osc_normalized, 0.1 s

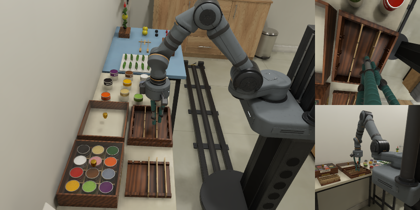R 525 36 47, -3 0 -100, -49 -87 2, 18. Base. Camera 568 940 802, -4 -80 -60, -100 -1 7

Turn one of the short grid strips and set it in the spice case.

[0.007, 0.117, 0.073, 0.000, 0.000, 0.000, 0.66, 0.000, 0.000, 0.000]
